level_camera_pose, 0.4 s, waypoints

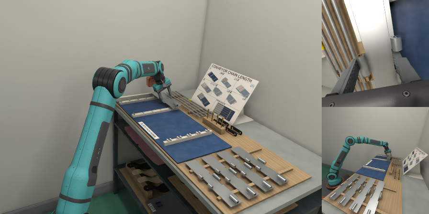R 80 636 1606, 36 91 21, -78 42 -46, 59. Camera 705, 3 40 91, 100 -7 0
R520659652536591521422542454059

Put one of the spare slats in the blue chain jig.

R519662652536591521422542454049
